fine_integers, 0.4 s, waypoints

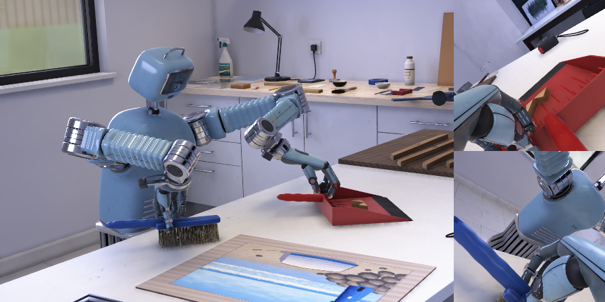R 456 -303 59, 3 1 -100, -84 55 -3, 34, tips 17 59 128, 25 109 128, 6 109 128, -11 108 123, -28 106 106. L 606 151 40, 0 0 -100, -77 -64 0, 0, tips 16 -79 124, 23 -94 126, 6 -94 125, -12 -91 121, -28 -92 106. Camera 1758 -1560 598, -64 74 -20, 76 65 -5
45590,-30266,5855,-14759,27354,-170,3376,1656,5859,12791,2518,10896,12798,574,10875,12793,-1137,10834,12283,-2772,10618,10618,60589,15127,3988,-28430,13270,42,0,1559,-7941,12445,2335,-9407,12581,625,-9352,12547,-1186,-9115,12054,-2776,-9229,10619

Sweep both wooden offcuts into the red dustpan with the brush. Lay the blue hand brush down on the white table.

45539,-30249,5915,-14741,27343,-143,1855,1747,7453,12586,2331,9500,12476,560,9984,12494,-1114,10338,12179,-2765,10605,10616,62242,14104,3877,-30093,8862,124,0,1647,-9413,11944,2189,-8217,12076,555,-8823,12388,-1157,-8646,11835,-2696,-9236,10541
